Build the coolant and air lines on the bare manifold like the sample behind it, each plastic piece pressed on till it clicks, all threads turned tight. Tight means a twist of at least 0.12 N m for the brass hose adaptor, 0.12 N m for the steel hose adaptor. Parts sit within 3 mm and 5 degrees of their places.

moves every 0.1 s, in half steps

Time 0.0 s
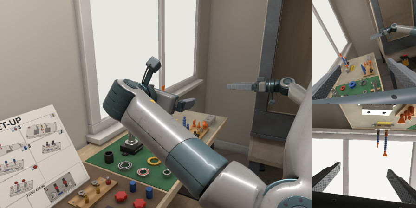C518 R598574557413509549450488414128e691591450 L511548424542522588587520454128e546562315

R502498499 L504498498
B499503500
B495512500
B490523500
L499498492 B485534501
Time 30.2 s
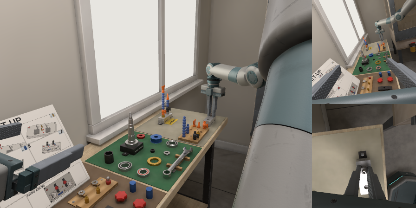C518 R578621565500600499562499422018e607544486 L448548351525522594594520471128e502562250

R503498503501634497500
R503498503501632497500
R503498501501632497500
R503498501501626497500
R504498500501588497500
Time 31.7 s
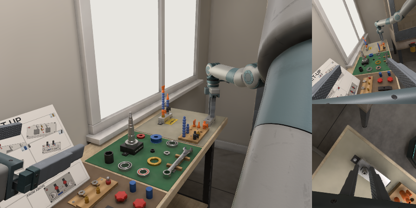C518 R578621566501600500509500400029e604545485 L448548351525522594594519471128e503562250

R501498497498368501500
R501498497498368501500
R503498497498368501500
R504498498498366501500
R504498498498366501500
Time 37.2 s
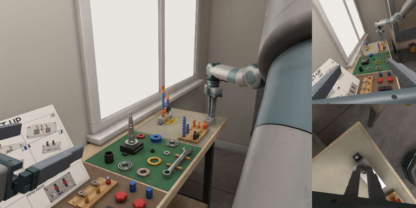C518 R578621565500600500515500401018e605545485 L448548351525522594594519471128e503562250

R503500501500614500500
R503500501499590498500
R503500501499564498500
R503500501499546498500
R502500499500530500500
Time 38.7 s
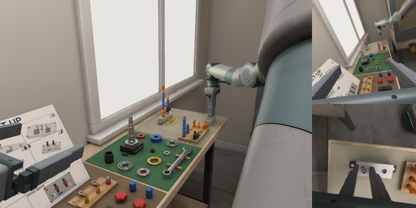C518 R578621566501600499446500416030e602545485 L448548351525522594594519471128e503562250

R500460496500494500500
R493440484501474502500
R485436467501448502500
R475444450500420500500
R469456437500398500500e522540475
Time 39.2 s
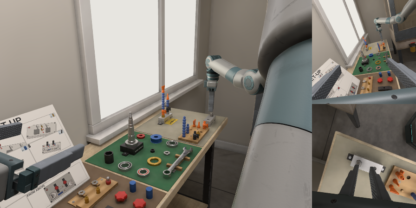C518 R575610560500600501478501403030e603551481 L448547351525522594594520471128e503562250

R464472431497386499500e529536476
R463482429497380499500
R462490427497378499500
R462496427498378501500
R464500426498378501500
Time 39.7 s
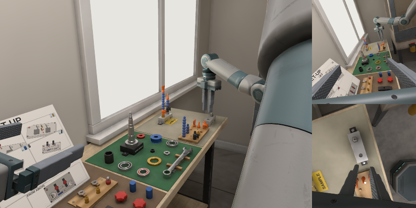C518 R567606545501600501563500422030e610559475 L448548351525522594594519471128e503562250

R465504428496378502500
R465510428496378500500
R464514431497378499500
R464518431498380501500
R465520432498380501500
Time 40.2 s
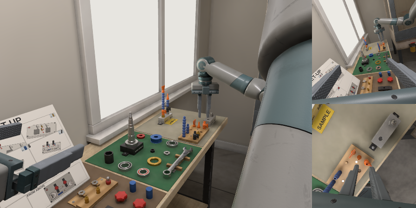C518 R558609529501600501600499503030e618562473 L448548351525522594594519471128e502562251

R467524432496380502500e531496506
R468526433498382501500
R470526439498390501500
R473526446498404501500
R478520457498426501500
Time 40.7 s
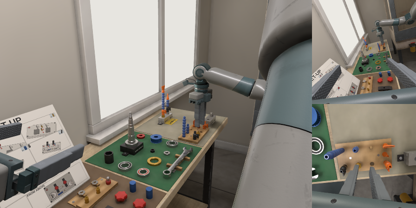C518 R551615516500600501565499576030e624562474 L448548351525522594594519471128e502562251

R486512469498446501500
R494506481498468501500
hold
R501500497
hold
hold
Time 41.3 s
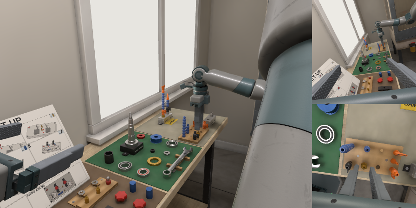C518 R550616513500600500550500587030e625561474 L448548351525522594594519471128e502562251

R502518499
R502540499
R502552499
R503546501
R503530501
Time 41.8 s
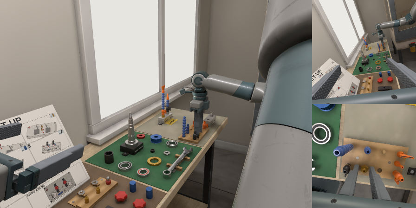C518 R550624513500600500550500587030e624563473 L448548351525522594594519471128e502562251

hold
hold
hold
R502498499500500500470
hold
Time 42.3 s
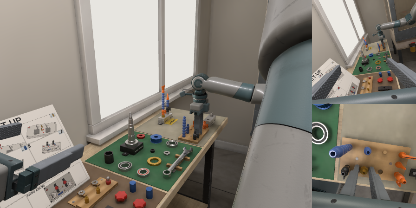C518 R550626513500600500550500587018e624563472 L448548351525522594594519471128e502562251

hold
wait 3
R502478499
R503458503
R513436518
R524428538
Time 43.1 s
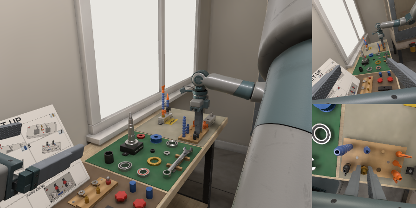C518 R550620514500600500550500587018e625562474 L448548351525522594594519471128e502562251

R535428563
R545438580
R553456597
R557476601
R558502603
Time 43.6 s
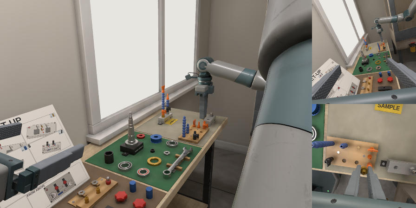C518 R559609531500600499550501587018e627552482 L448548351525522594594519471128e502562251

R557520601
R552534591
R544538577
R533534558
R523526540
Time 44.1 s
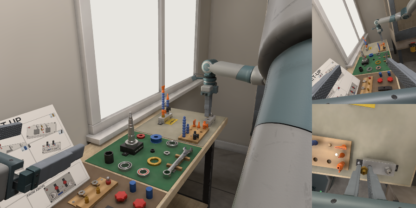C518 R569615551500600499550501587018e626546487 L448548351525522594594519471128e503562250

R514514522
R506506508502500499500
hold
R501498497
hold
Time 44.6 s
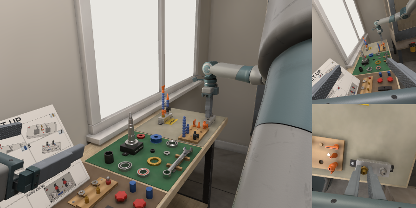C518 R571617554501600500550500587018e624545488 L448548351525522594594520471128e503562250

hold
R501506497
R501514497
R501516497
R501514497
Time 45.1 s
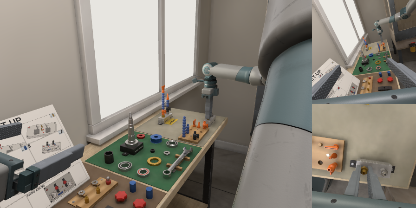C518 R571619553501600500550500587018e624546487 L448548351525522594594519471128e503562250

hold
hold
hold
R502500499500544500500
R502500499500588500500
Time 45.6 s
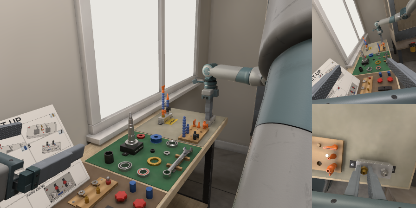C518 R571620553501600500555500584018e624546487 L448548351525522594594520471128e503562251

R502500499500620500500
R501500497500628500500
R501500497502630499500
R499500498502630499500
R501500497502630499500
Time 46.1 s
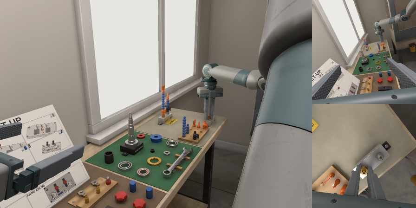C518 R571620553500600500600500506018e619551484 L448548351525522594594520471128e502562251

R499500498502630499500
R499500498502630499500
R499500498500630500500
R499500498500632500500
R499500498500632500500
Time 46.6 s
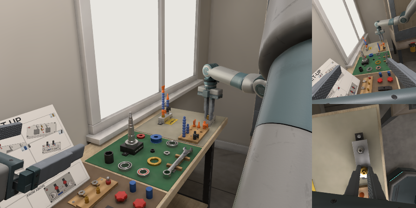C518 R571620553500600500560499420018e613554480 L448548351525522594594520471128e502562251

R499500498502630499500e467510486
R499500498502630499500
R499500498502630499500
R499500498500624500500
R499500498500588500500
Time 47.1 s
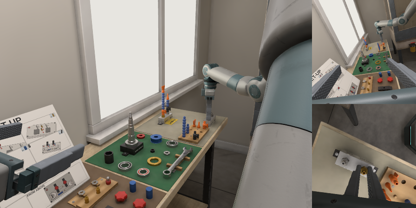C518 R571620553500600500468500405018e606557476 L448548351525522594594520471128e502562251

R499500498500546500511
hold
hold
hold
R504498500500492500500
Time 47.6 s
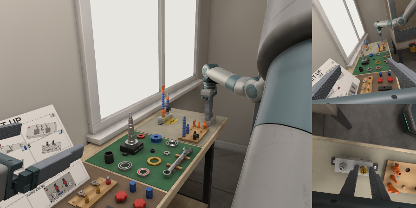C518 R571620553501600499450500413029e604557475 L448548351525522594594519471128e503562250

R504498500500456500500
R502498499500412500500
R502498499500382500500
R502498499499372503500
R504498498499368503500e539486522
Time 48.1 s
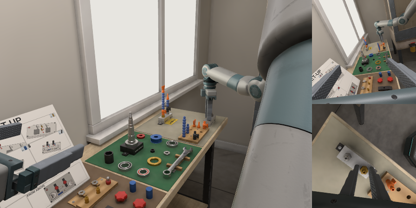C518 R571620553501600500509500400029e609556477 L448548351525522594594519471128e503562250

R504498498498368501500
R502498499500368500500
R502498499498368501500
R502498499498368501500
R502498499498368501500
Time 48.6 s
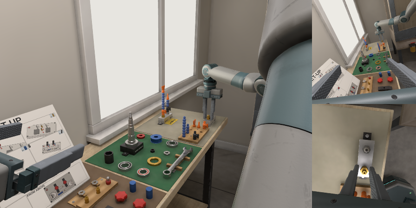C518 R571620553501600500589499455029e616553482 L448548351525522594594519471128e503562250

R502498499499368503500
R502498499499368503500
R502498499498368501500
R502498499498368501500
R501498497498368501500
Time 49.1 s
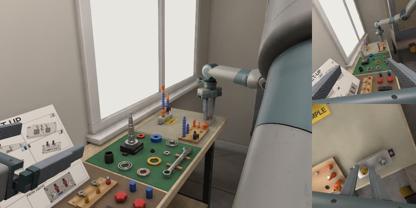C518 R571620553501600500586500551029e621549485 L448547351525522594594520471128e503562250

R502498499500368500500
R502498499501366502500
R504498498500366500500
R504498498498368501500
R501498497498368501500
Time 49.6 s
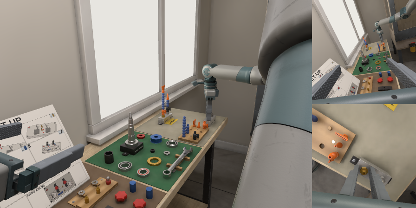C518 R571620553501600500503500600029e625545488 L448547351525522594594520471128e503562250

R502498499498368501500
R500498500499368503500
R502498499499368503500
R502496499501368502500
R502496499500368500500
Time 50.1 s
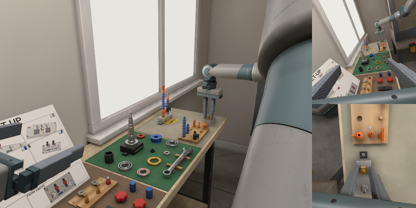C518 R571620554500600500417501556029e627540491 L448548351525522594594519471128e503562250

R501498497500374500500
R502498499500412500500
R502498499500454500500
R501498497
hold
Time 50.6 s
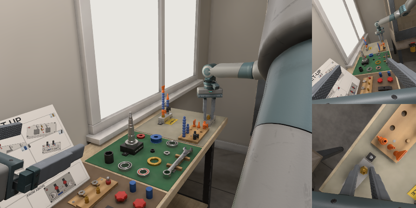C518 R571620554501600500400501500029e628538492 L448548351525522594594519471128e503562250

hold
R502498499501500502471
hold
hold
hold
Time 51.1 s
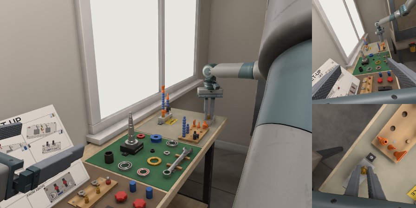C518 R571620553500600500400500500018e628539492 L448548351525522594594520471128e503562250

R500498500500508500500
R499498498500546500500
R499498498500588500500
R499498498500618500500
R502498499500630500500
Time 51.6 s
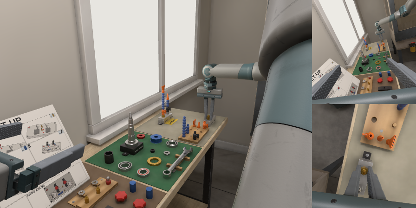C518 R571620553501600500413501549018e627540491 L448547351525522594594520471128e502562251

R502498499500634500500
R502498499500634500500
R500498500502634499500
R499498498502632499500
R499498498502634499500e485512491
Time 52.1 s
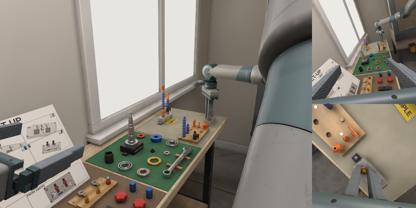C518 R571621553501600500495500600018e625544489 L448547351525522594594520471128e502562250

R499498498500634500500
R500498500500634500500
R500498500502632499500
R500498500502632499500
R500498500502632499500
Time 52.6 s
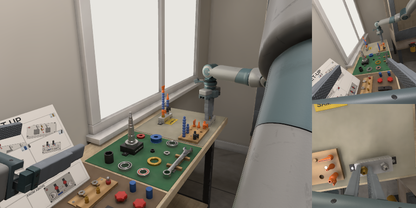C518 R571621553500600499582500558018e623547486 L448548351525522594594520471128e503562251

R500498500502634499500
R500498500502634499500
R500498500502634499500
R500498500502632499500
R500498500502632499500
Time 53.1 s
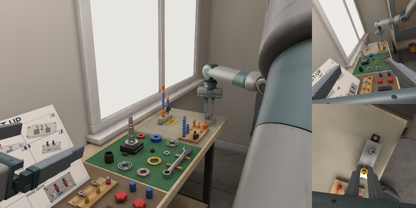C518 R571621553500600499592500462018e618552483 L448548351525522594594519471128e503562251

R500498500502632499500
R500498500502634499500
R500498500502634499500
R500498500502634499500
R500498500502632499500
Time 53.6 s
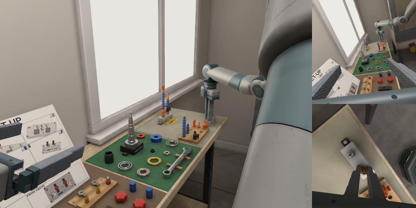C518 R571621553500600500517499401018e611555478 L448548351525522594594520471128e503562250

R500498500502632499500e466508487
R499498498502626499500
R499498498500590500500
R500498500500546500511
hold
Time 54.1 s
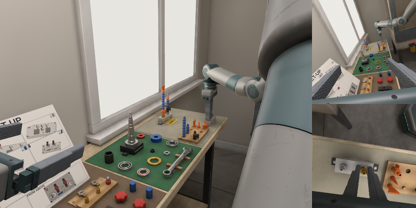C518 R571621553500600499450500413029e605557476 L448548351525522594594519471128e502562250

hold
hold
R503498497500492500500
R504498498500456500500
R504498498500412500500
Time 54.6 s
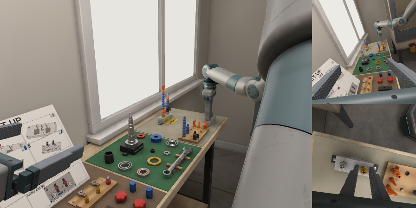C518 R571621553500600500463500407029e605557476 L448548351525522594594519471128e502562250

R502498499500382500500
R504498498500370500500
R502498499498368501500
R502498499499368503500
R502498499499368503500
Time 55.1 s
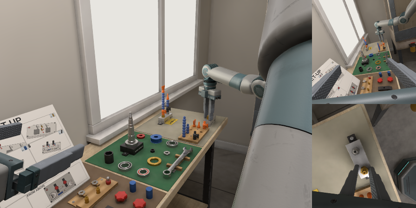C518 R571621553501600500556500417029e612555479 L448548351525522594594519471128e502562250

R502498499498368501500
R502498499498368501500e528476523
R502498499498368501500
R504498498498368501500
R504498498498368501500
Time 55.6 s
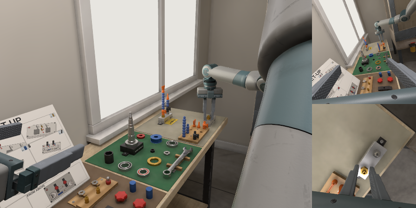C518 R571621553501600500600499503029e619551484 L448548351525522594594519471128e502562250

R501498497499368503500
R502498499499368503500
R501498497499368503500
R502498499500368500500
R501498497500368500500
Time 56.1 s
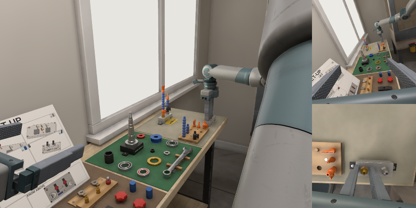C518 R571621553501600500551500586029e623547487 L448548351525522594594520471128e502562250

R502498499500368500500
R502498499498368501500
R502498499498366501500
R502496499499366503500
R501498497499368503500
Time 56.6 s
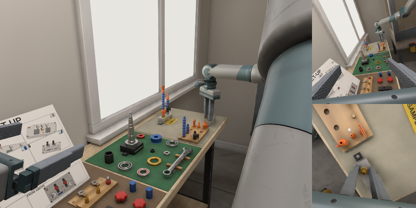C518 R571621553501600499454501589029e626543490 L448548351525522594594519471128e502562250

R502498499500368500500
R502498499500368500500
R502498499500368500500
R502498499499374503500
R502498499499412503500
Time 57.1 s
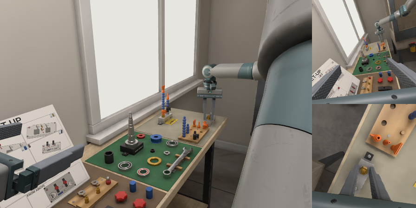C518 R571621553501600500401501512029e628539492 L448548351525522594594519471128e502562250

R502496499500454500500
R501498497500486500500
hold
hold
R501498497500500500471
hold
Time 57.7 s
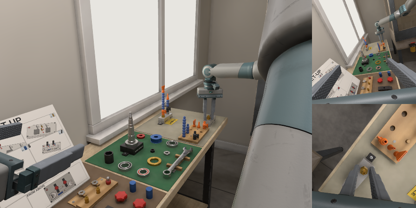C518 R571621553501600500400501500023e628538492 L448548351525522594594519471128e502562250

hold
hold
R500498500500508500500
R500498500500546500500
R500498500501588502500
